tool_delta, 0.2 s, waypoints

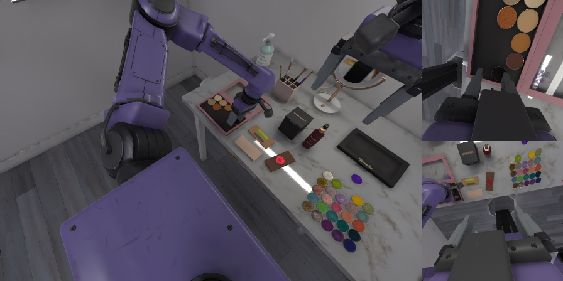R 243 227 219, 0 100 0, 62 0 -78, 94. L 100 567 423, -28 96 -3, 75 24 61, 44. Camera 599, 0 87 49, 100 0 0

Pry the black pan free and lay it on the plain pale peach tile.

R500500500500500500500 L502506501485491500500
